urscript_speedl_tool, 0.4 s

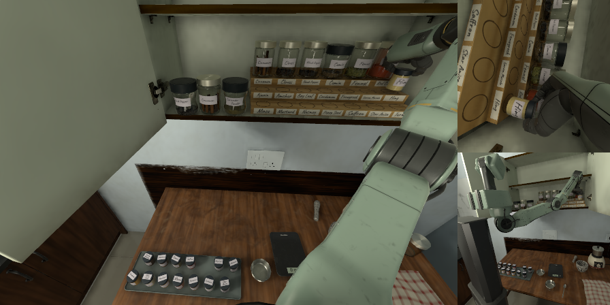R 583 130 613, 66 57 49, -59 0 81, 26, tips 20 24 149, 20 85 150, 8 54 76, -14 51 68. Base. Head 24 38. Camera 1004, 0 62 79, 100 0 0

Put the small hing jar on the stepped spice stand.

speedl(in_tool([0.015, 0.004, 0.016, 0.00, 0.01, 0.00]), a=5)
rq_move(231)
set_thumb([0.000, 0.000, 0.000])
set_index([0.000, 0.000, 0.000])
set_middle([0.000, 0.000, 0.000])
set_ring([0.000, 0.000, 0.000])
set_base([0.000, 0.000, 0.000])
set_head([0.00, 0.00])
